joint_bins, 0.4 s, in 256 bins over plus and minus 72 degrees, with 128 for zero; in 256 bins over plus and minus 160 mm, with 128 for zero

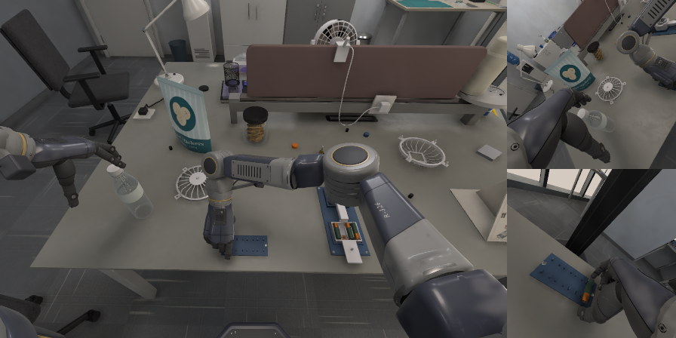R joints -10 76 -102 51 119 -91 -122, 372 72 19, 0 -1 -100, -100 0 0, 42, tips 15 7 124, 15 86 125, 6 44 74, -10 40 66, -21 39 60. L joints 78 63 -46 111 79 -101 -7, 407 339 254, 0 0 -100, -91 42 0, 96, tips 15 12 123, 21 -106 124, 4 -106 125, -13 -107 122, -28 -104 102. Torso joints 515. Base. Head 0 48. Camera 112 2 625, 67 0 -75, 0 -100 0

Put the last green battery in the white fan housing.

128 128 128 128 128 128 128 81 128 136 128 128 120 128 128 128 128 128 128 128 128 128 128 128 128 128 128 128 128 128 255 128 128 128 128 128 128 128 128 128 128 128 128 128 128 128 128 128 128 128 128 128
